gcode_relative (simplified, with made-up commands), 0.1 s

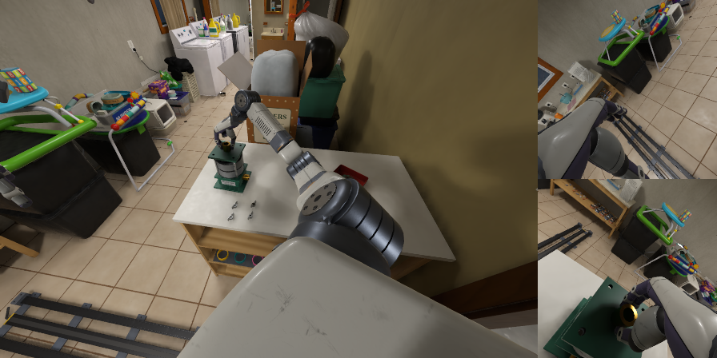R 582 -520 207, 0 2 -100, 94 35 0, 24, tips 15 26 124, 23 66 125, 6 63 125, -10 43 56, -22 42 51. L 626 -6 405, 0 0 -100, -100 0 0, 96, tips 15 12 123, 21 -106 124, 4 -106 125, -13 -107 122, -28 -104 102. Base. Head -58 46. Camera 93 -70 661, 37 -59 -72, -85 -52 0

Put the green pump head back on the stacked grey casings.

T1 G91 G1 X0.0 Y0.1 Z-2.6 A0.0 B0.0 C0.0 S9.2
